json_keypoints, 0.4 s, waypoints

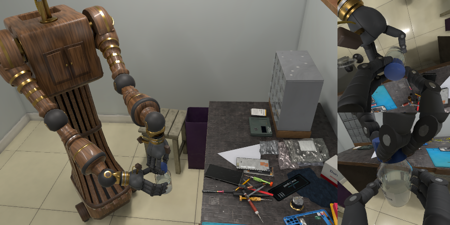R 705 105 75, 43 85 -29, 88 -46 -4, 63, tips 0 -36 145, 23 43 146, 0 45 146, -23 45 146. L 711 105 161, 0 -2 -100, -34 94 -2, 40, tips 0 31 145, 23 -11 146, 0 -26 146, -23 -17 146. Camera 1425 -279 1014, -69 43 -59, 59 81 -9
{"right": {"points": [652.9, 2.4, 110.3, 668.4, 123.9, 76.6, 741.9, 85.3, 73.6], "thumb": [0.0, -35.7, 144.7], "index": [23.0, 42.8, 146.4], "middle": [0.0, 45.1, 146.3], "ring": [-23.0, 44.6, 146.4]}, "left": {"points": [711.3, 107.0, 281.1, 701.2, 132.9, 160.6, 721.7, 76.9, 161.6], "thumb": [0.0, 31.0, 144.7], "index": [23.0, -11.1, 146.3], "middle": [0.0, -26.3, 146.5], "ring": [-23.0, -17.1, 146.5]}}

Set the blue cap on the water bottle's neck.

{"right": {"points": [652.0, 2.4, 112.4, 673.8, 120.7, 78.8, 734.8, 88.7, 76.7], "thumb": [0.0, -7.0, 135.8], "index": [23.0, 26.4, 144.4], "middle": [0.0, 28.6, 144.6], "ring": [-23.0, 27.1, 144.6]}, "left": {"points": [709.5, 107.5, 280.7, 718.8, 126.4, 160.4, 698.9, 85.2, 161.1], "thumb": [0.0, 3.0, 134.7], "index": [23.0, 0.9, 141.2], "middle": [0.0, -11.0, 142.2], "ring": [-23.0, -1.0, 140.3]}}
